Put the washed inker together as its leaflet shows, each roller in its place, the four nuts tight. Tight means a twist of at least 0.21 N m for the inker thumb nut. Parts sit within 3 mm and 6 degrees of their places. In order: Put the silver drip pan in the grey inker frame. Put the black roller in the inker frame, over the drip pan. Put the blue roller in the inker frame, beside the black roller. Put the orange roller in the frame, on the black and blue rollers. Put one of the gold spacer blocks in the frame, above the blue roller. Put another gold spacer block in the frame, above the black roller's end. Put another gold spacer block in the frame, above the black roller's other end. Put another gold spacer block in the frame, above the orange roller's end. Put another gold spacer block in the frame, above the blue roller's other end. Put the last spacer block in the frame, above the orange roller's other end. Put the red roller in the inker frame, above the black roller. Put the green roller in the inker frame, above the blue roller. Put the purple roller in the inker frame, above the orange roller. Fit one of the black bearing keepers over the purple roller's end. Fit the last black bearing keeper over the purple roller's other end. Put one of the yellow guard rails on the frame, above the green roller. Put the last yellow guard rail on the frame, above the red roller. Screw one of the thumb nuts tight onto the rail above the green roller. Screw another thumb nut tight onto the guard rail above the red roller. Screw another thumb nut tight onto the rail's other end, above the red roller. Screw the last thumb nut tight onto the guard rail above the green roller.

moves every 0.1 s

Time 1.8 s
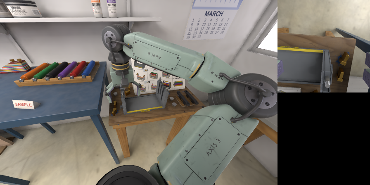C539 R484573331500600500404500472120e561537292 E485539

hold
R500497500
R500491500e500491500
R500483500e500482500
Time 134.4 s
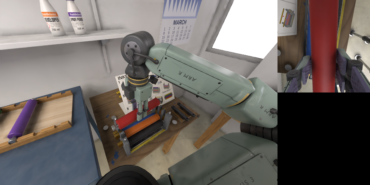C539 R502576313499600500559501419039e575546274 E485539

R529513498499511499500e512506467
R514525499500505499500e509511482
R506530500e505503484
R502527500e503498486
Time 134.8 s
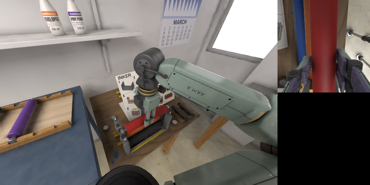C539 R508586312500600500553500415039e579548263 E485539

R500517500e501498493
R500506500e501500497
hold
hold
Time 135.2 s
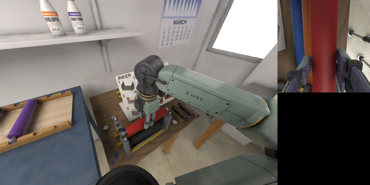C539 R508590312500600500553500415039e580548261 E485539

hold
R499501500
R499503499
R500505499
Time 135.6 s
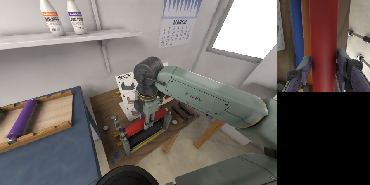C539 R508591312500600500553500415039e580548261 E485539

R500505500
R500504500
R500504500
hold
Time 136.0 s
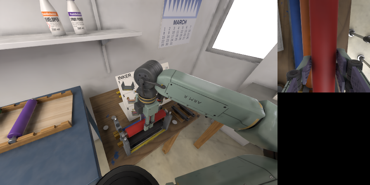C539 R508593312500600500553500415039e580549261 E485539

R500500500
hold
hold
R500504500
R500510500
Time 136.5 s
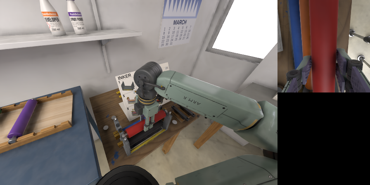C539 R508595312500600500553500415039e580549261 E485539

R500515500
R500517500
R500514499
R500510500
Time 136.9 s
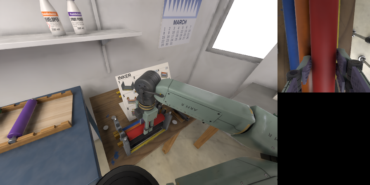C539 R508602312500600500553500415039e581552261 E485539

R500504500
hold
hold
R500501500500500500510
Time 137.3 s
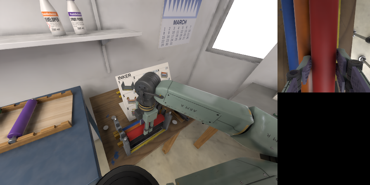C539 R508603312500600500553500415039e582553261 E485539

hold
R500500500
hold
hold
hold
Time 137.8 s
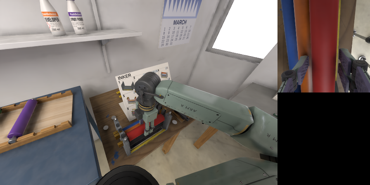C539 R508603312500600500553500415049e582553261 E485539

R500495500
R500485500
R499475500
R496467499500499500500
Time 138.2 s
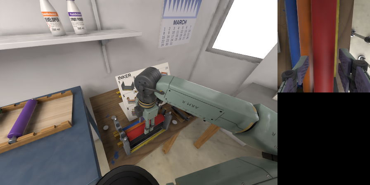C539 R508597312500600500553500415049e581550261 E485539

R485467498500496500500
R471471498500493500500
R458475497500490500500e482481539
R450477495500487501500e478491554
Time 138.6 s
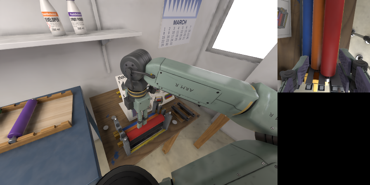C539 R499585311500600500559500419049e575542270 E485539

R444480495500485501500e471491560
R440487495500485501500e463493563
R439494494501485501500e457489556
R440496494501484501500e452495555
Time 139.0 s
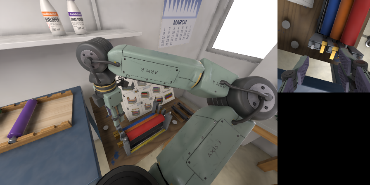C539 R475578309500600501575501434049e559537295 E485539

R439496494500484502500e447496551
R439497495500484502500e441503550
R439496495501485501500e439501542
R440496494501485502500e437503535
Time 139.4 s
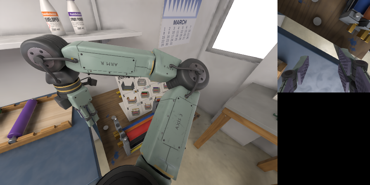C539 R446576306499600501589502455049e534536316 E485539

R440497494500484502500e435508531
R440497495500484502500e436504522
R438497495500485502500e438498512
R440496495501485502500e441497505
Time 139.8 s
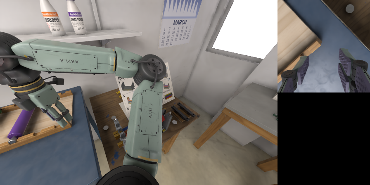C539 R420574303497600500597503477049e506537325 E485539

R439496495501484502500
R438497495501484502500
R439497495501485502500
R440497495501485502500
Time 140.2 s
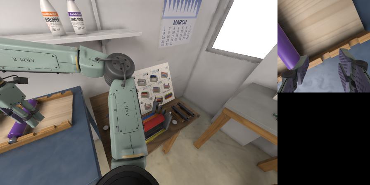C539 R394572300496600500600504500049e480536323 E485539

R440498496500485502500
R439499496500484502500
R439500496501484502500
R439500496501485502500
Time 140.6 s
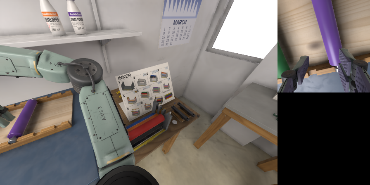C539 R368571297495600498597505524049e455538315 E485539

R441501496501485502500
R444502497501486502500
R454504498501489502500
R467506499501492502500
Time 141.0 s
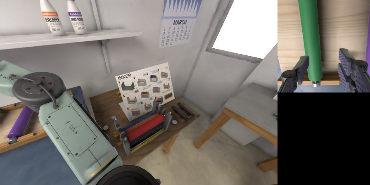C539 R347571295495600496591506541049e433542298 E485539

R482505501501495501500
R493503502501498501500
R498502502
hold
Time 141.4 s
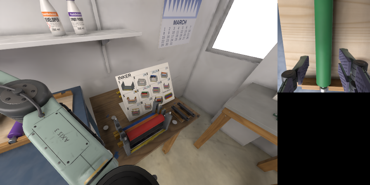C539 R340573294494600497588507547049e428543293 E485539

hold
hold
R499507501
R499515500
